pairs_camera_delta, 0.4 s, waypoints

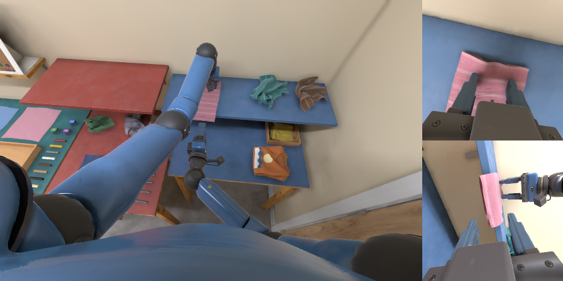R -37 -43 759, 9 -80 60, 1 -60 -80, 51. L -9 -270 872, 3 20 98, 100 7 -4, 49. Base. Camera 1754, 0 -52 -86

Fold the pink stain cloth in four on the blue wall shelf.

R: position x=-7 y=-58 z=+39 rotation rx=-0.5 ry=+0.3 rz=+0.6 | L: position x=+0 y=+2 z=+3 rotation rx=-0.3 ry=+0.1 rz=+0.1 | base forward=+0 left=+0 turn_left=+0.0
